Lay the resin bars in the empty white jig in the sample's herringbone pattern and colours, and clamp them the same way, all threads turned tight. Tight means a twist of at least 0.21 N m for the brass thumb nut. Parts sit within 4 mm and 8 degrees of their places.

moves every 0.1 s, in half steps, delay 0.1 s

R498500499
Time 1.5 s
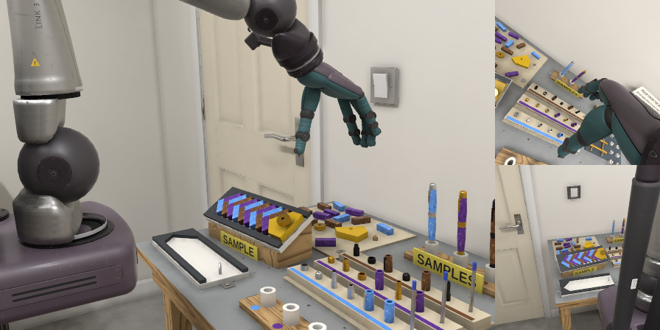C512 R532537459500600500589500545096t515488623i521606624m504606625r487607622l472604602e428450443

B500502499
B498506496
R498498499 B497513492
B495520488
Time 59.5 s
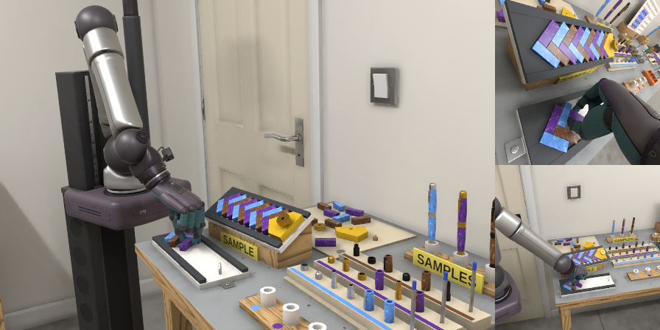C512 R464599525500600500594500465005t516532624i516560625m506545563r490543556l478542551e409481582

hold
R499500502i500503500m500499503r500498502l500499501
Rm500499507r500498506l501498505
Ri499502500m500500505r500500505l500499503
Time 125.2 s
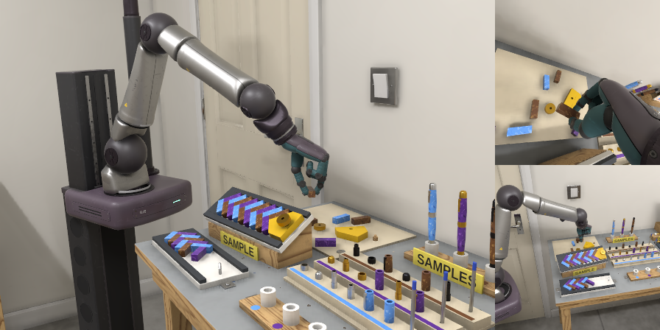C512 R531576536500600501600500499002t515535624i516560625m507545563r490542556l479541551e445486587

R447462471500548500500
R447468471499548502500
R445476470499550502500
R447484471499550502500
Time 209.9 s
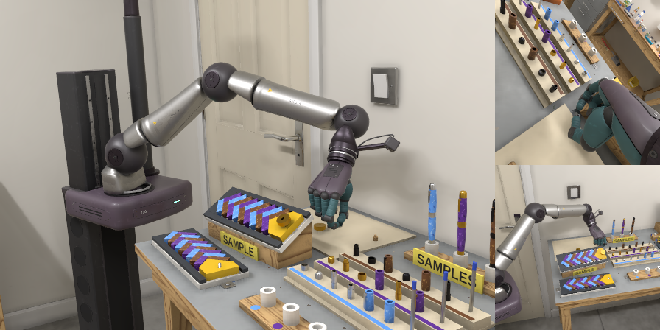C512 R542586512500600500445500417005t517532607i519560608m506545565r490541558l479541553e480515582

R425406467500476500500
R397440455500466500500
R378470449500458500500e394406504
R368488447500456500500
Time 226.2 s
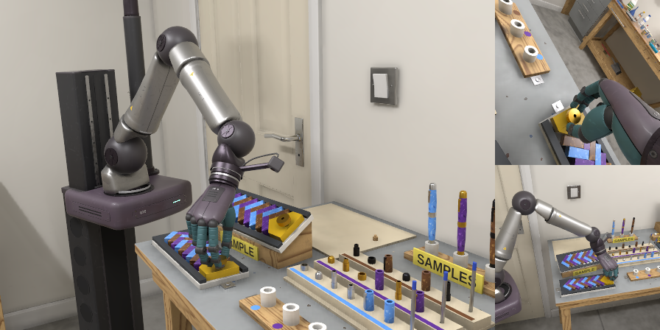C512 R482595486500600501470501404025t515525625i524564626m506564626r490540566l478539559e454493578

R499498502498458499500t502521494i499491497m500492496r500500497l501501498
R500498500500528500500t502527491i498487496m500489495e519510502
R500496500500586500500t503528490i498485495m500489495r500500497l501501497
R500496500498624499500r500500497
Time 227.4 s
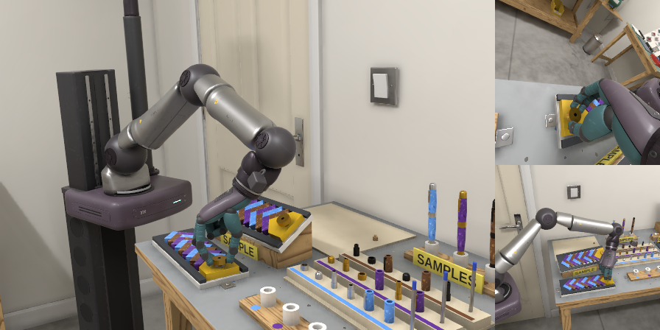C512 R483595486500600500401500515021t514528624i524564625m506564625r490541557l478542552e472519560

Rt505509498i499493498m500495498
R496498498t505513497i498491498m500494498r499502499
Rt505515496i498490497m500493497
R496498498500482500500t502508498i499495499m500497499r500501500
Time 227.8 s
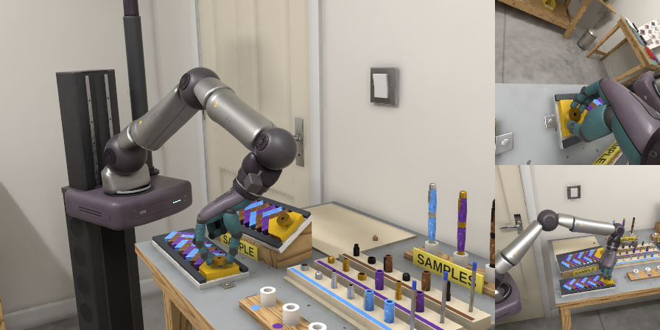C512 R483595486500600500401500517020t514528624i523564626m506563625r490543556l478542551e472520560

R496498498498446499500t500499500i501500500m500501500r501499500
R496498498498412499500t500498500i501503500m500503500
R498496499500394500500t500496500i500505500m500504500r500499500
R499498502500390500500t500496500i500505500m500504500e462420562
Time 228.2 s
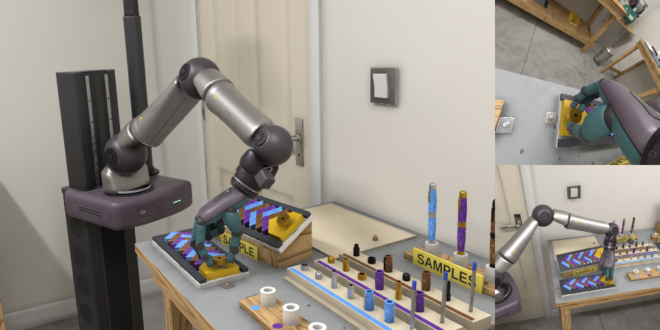C512 R482595485500600500403500476026t515525624i524567626m506566625r491542556l478542551e470511568

R499498502500388500500m500503500
R498498504498388499500m500502500r500499502l500499501
R498498504498388499500i500501500m500502500r500499504l501497503
R498498504498388499500t501506500i500494500m501496501r500499509l501497509
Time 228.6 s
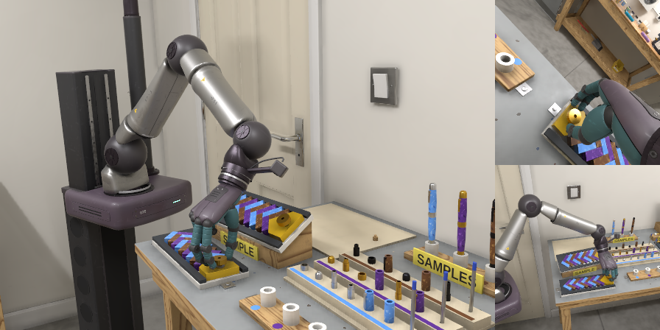C512 R482594486500600500438501421032t514523624i524570626m506570625r490541558l478540552e461498577

R497500501498388499500
R497500501498408499500i500494500m500495500
R497498501498442499500i499498499m500498499l500501501
R498498499500500500500t500513497i499494498m500495498r500500499l500501498
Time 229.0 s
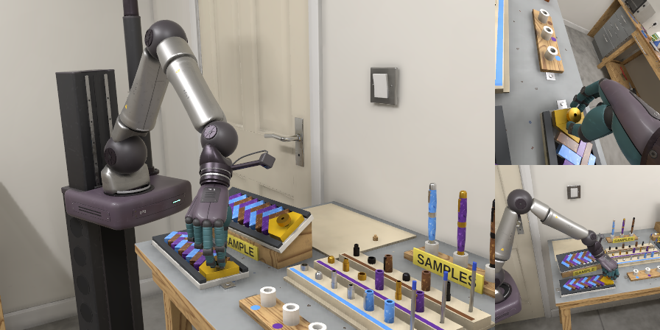C512 R482595486500600500489500401023t516527625i524565626m506565625r490540566l479539560e449491577

R498498499500562500500t501523492i498489496m500491496r500500497
R498498499500610500500t502525491i498488496m499490496l501500497e583548499
R498498499498634499500t503522493r500500497l501501497
R498498499497642501500t503523492i498488496r500500497
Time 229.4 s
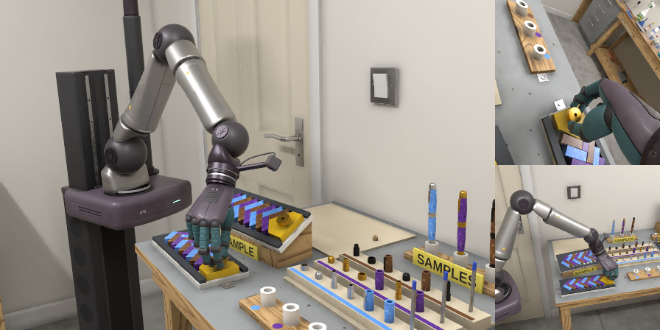C512 R482595486500600500444501417020t514529624i524564625m506564625r490540562l479540556e460497577

R498498499499642502500t503522493i498488497r500500497l500500498
R497498501500642500500t503521493i499490497m500492497r500500497l500500498
R497498501500644500500t504519494m500493497l500500498
R497498501502594501500t502510498i499495499m500496499r500500499l500500499
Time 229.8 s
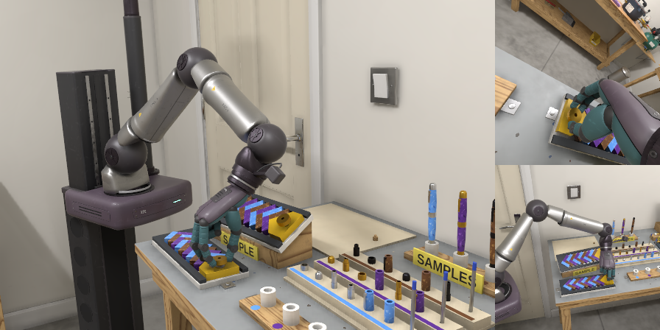C512 R482595486500600499401500486020t514529624i524563625m506564625r491540559l479540553e471513567

R497498501502504501500t500501500i499500500m500499500r500500502l500500501
R496496500500422500500t500498500i499502500m500502500r500500502e480444546
R497496501500378500500t500496500i500504500m500504500
R497496501500364500500t500495500i500506500m500506500r500500502l500500502
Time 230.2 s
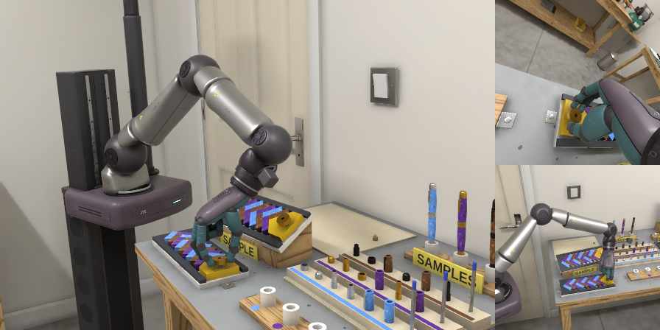C512 R482594485500600500406500466026t514525625i523566625m505566625r491540560l479540554e469509570

R499498502500360500500l501499502
R498498504500358500500t502507499i500497500m501498500r499500505l500499505
R498500504500358500500t503521495i499489498m500490497r499500502l500500502
R498500504498384499500t501506500i500495500m501495500r500500503l500500502
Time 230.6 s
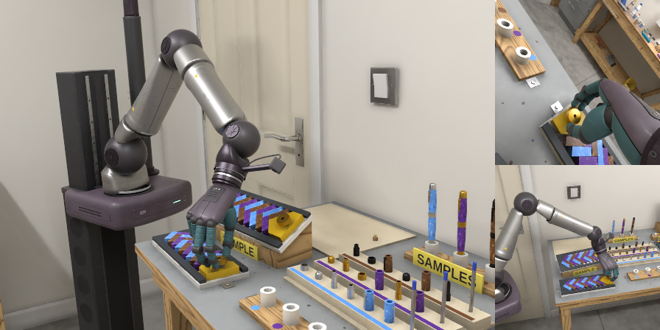C512 R483595486500600501462501408022t516528624i523565625m506566624r490540565l479539559e456495578

R496498500496428498500t500503500i500499500m500500501
R496498498498494499500t499517495i499492498m500494498r500501499l500500499
R498498499500560500500t501530488i498485495m499488494r500500497l501500497e547524503
R498498499500608500500t501530487m500488494r500500497
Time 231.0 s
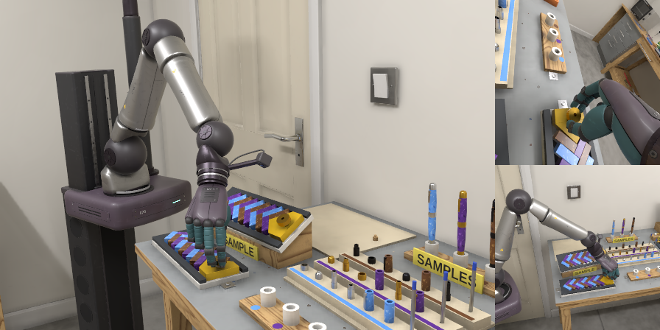C512 R482595486500600501479501402019t515530624i524564625m506564624r490540564l479539557e452492578

R496498498498632499500t503528489i498485495m500488495r500500497l501501498
R496498498497642501500t503525491i498487496m500489496r500500497l500500498
R496498498499644502500t503524492i498488497m499490497r500500497l500500498
R496500500502644501500t503521493i498491497m499492497r500500497l500500498
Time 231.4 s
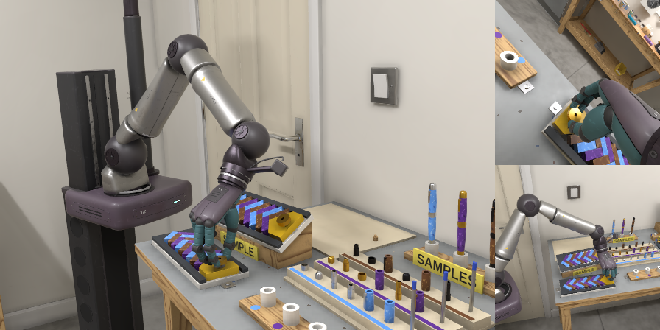C512 R483595486500600499415500447019t514529624i524563625m506564625r490540560l479540555e467505574

R496500500500644500500t504517495i498492498m500493498r500501497l500501498e537606405
R496500500502618501500t504514496i499494498m500495498l500501498
R497500501502574501500t503512497i499495498m500496498l500501498
Rt503511497r499501499
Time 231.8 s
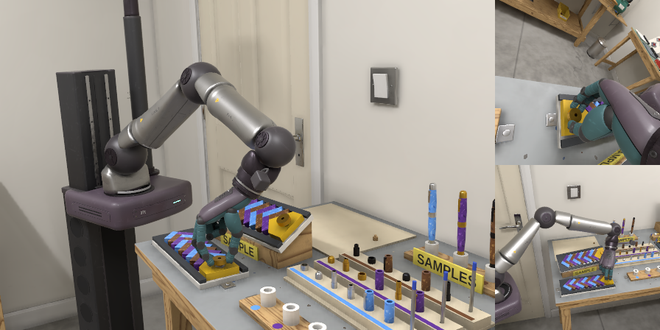C512 R483595486500600500401500513020t514529624i524563625m506564625r490541557l478541552e472519561

Rt503512497l500501499
Rt503515496i498492498m500494498r500501499
Rt503519494i498491497m500492497r500501499
R496498500500494500500t503515496i499493498m500494498
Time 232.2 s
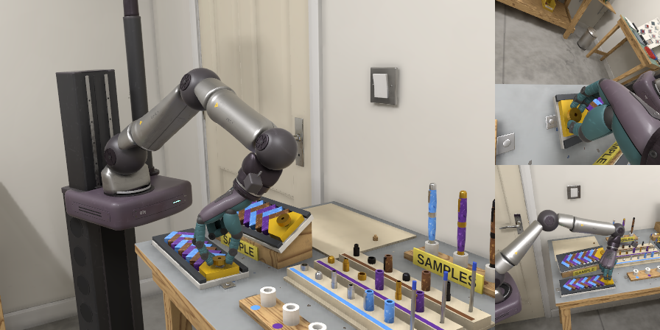C512 R483595486500600500402500518020t515529624i523564625m506564624r490542556l478542551e472520560

R496498500500464500500t501505499i500498499m500498499
R497498501500428500500t500499500i500501500m500502500r500499501
R497498501500402500500t500497500i500504500m500504500
R497498501500390500500t500496500i500505500m500505500
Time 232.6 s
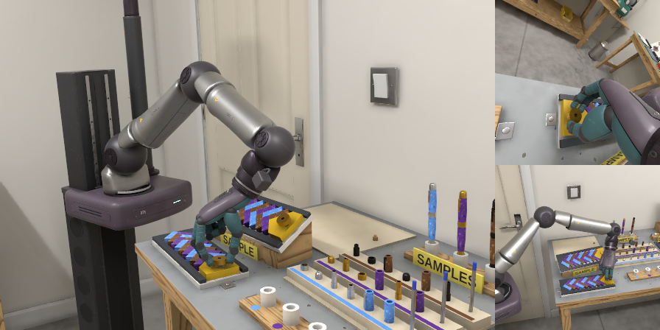C512 R482595485500600500401500485024t516526624i524565625m506566624r490541557l478542551e471513567

R498498504500388500500t499497500m500503500
R498498504500386500500m500501500
R499498502498386499500i500501500r500500501l500499501
R499498502498386499500t500506500i500496500m501497501r500499509l501497509
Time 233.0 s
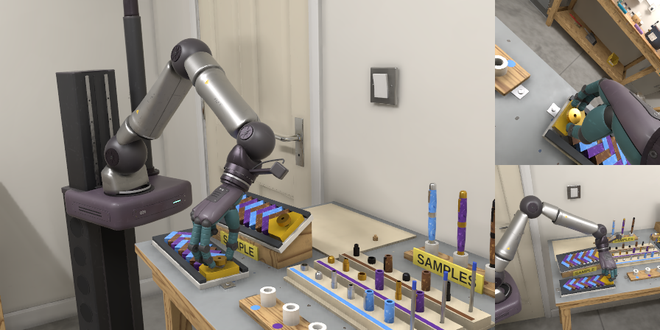C512 R482595486500600501432500427030t515524624i524569625m506569624r490541557l478541551e463500577

R499498502498388499500i500496500
R499498502498394499500m500496501
R497498501498424499500t500502499i500501500m500499500
R498498499498468499500t500510497i499497499m500496498r500500499l500501499
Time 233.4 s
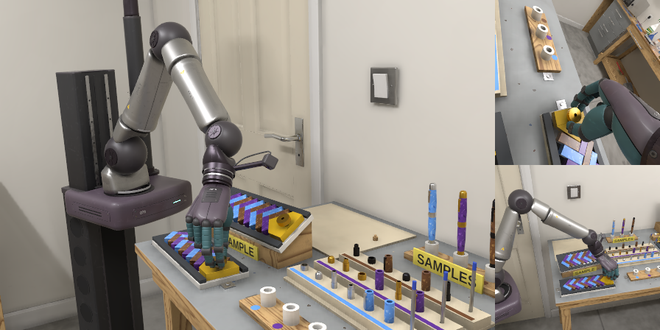C512 R482595486500600500486500401024t516527625i524566625m506566626r490540566l479539560e451492578

R498498499500532500500t501522493i499491498m500492496r500500497l500500497e524512500
R498498499500588500500t502523492i499490497m499491496l501500497
R499498497500624500500t503526491i499489497m499490496r500500497l501500497
R498498499498640499500t504528489i498488496m499489495r500500497
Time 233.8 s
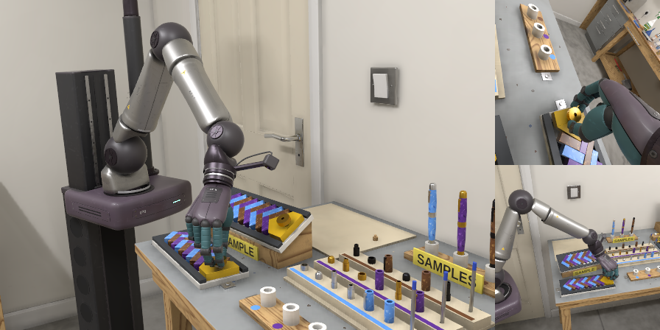C512 R482595486500600501453501411019t514529624i524564625m506564624r490540563l479539557e458496578

R496498498498644499500t505530488i498488496m500488495r500500497l500500498
R496498498500644500500t505528489i498489497m500490496r500500497l500500498
R496498498500644500500t504526490i498490497l500501498e547604411
R496498500502628501500t503519494i499493498m500493498l500500499
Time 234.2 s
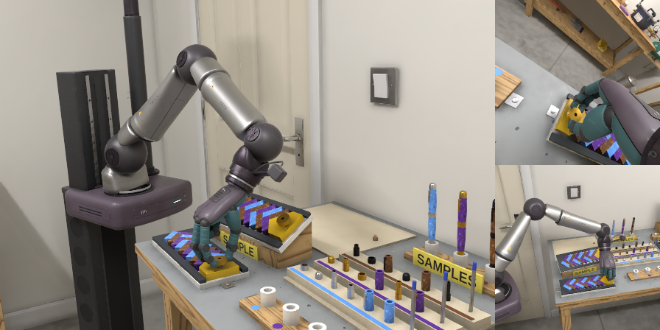C512 R483595486501600499403501475019t514530624i524564625m506564624r490540559l479540554e471511569

R496498500502550501500t501506498i500497499m500497499r500500501
R496498500502460501500t500499500i500501500m500501500l500500501
R496496500500396500500t501497500i500503500m500503500l500500501
R497496501500368500500t500496500i500505500m500504500
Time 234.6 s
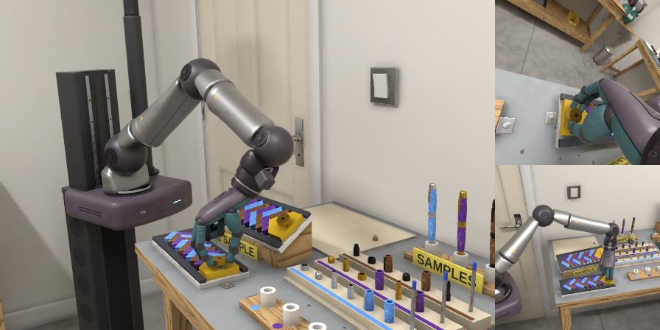C512 R482595485501600500403501476024t515526624i524565625m506566625r490540560l478540554e471511569

R499498502499360502500i500503500
R498498504499358502500t500501501i500497501m501496501r500500506l500500505
R498500504498358499500t501501501i500497501m501496501
R498500504498366499500t501501500i500496500m500496500
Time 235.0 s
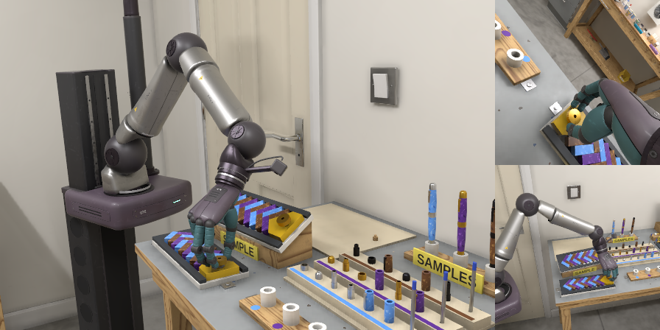C512 R482595485500600501443500418027t514524625i524566625m506566625r490540564l478539557e463500577

R499498502498406499500t501508498
R499498502498458499500t501516496i499494498m499495497r500501498l501500498
R500498500500530500500t502523493i498490497m500491496r500500497e519510502
R500498500501586498500t502528491i498486496m500488495l501500497
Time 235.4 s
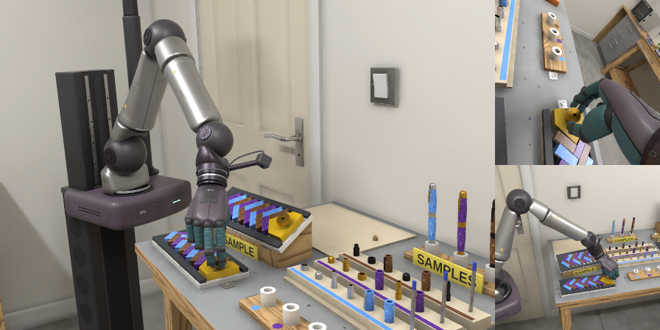C512 R482595486500600500485500401020t515528624i524564625m506563624r490540564l479539558e451492578

R500498500498624499500r500500497
R500498500498638499500t505526491i498488496m499490496r500500497l500500498
R500498500497642501500t506522493i498491497m499492497r500500497l500500498
R498498499500644500500t507518495i498493498m500493498r500500497l500501498
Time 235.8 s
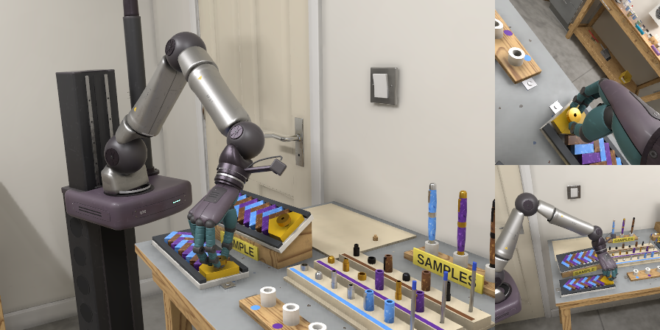C512 R482595486500600500422500438019t512528624i524563625m506563624r491540561l479539555e466503576

R498498499500644500500t507516496i499494498m500495498l500501498
R498498499502636501500t506514496i499495498m500495498r500501497l500501498
R498500499502596501500t506512497m500496498l500501498
Rt505511497m500495498r499501498
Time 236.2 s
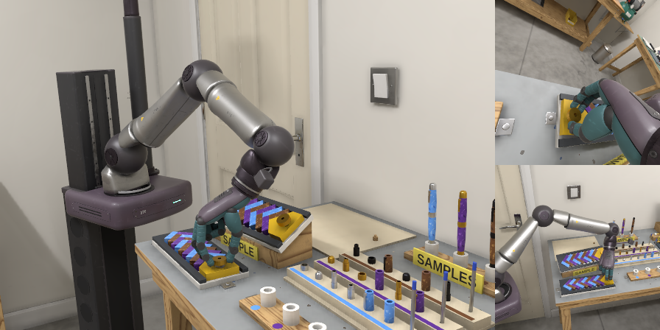C512 R483595486500600500400500510021t514528624i524564625m506564625r491541557l479541552e473519563

R497498501500518500500t505513497i499493498m500493498r499501499l500501499
Rt504516496i499492498m500491497
Rt503515496m500492497r500502499
Rt502512497i499494498m500494498
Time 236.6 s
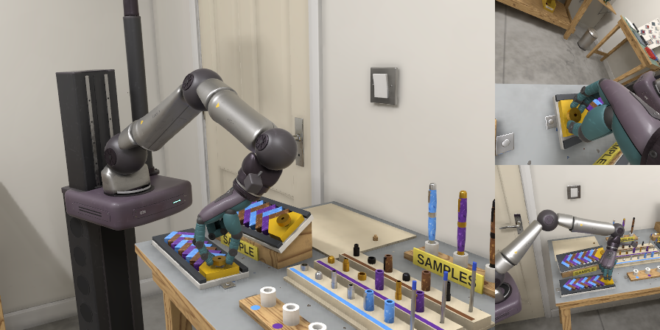C512 R482595486500600500401500517020t516528624i524564625m506564625r490542556l478542551e473521561

R498498499500482500500t501506499i499497499m500497499r500501500
R498498499500446500500t500501500i499500500m500499500r500499500e493458536
R498498499500412500500t500498500i500502500m500502500
R497498501500394500500t500496500i500504500m500504500r500499500
R497498501500388500500t500496500i501505500m500504500
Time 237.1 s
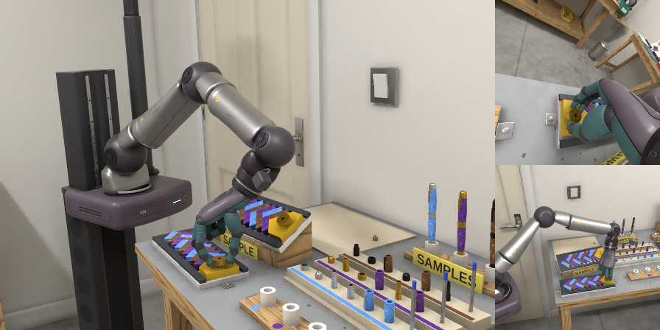C512 R482595485500600500401500485024t516526625i524565625m506566625r490542556l478542551e471512569

R498498504500388500500m500503500
R498498504500386500500t500499500i500502500m500502500r500498503l500500502
R498498504500386500500m500502500r500499506l501498505
R499498502498386499500t500507500i499495500m500495500r500499509l501497508
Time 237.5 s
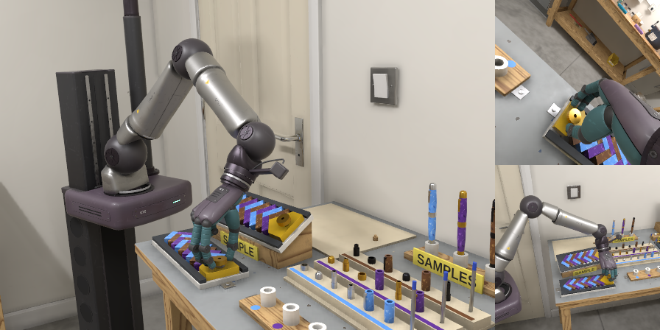C512 R482595486500600501432500427032t515523625i524570625m506569625r490540558l478542552e462499578

R499500502498388499500m500495500
R497500501498408499500t500506500i500495500m500495500
R496498500498444499500t500504499i500499500m500499500
R496498500498500499500t500513496i499496499m500495498r500501498l500501498
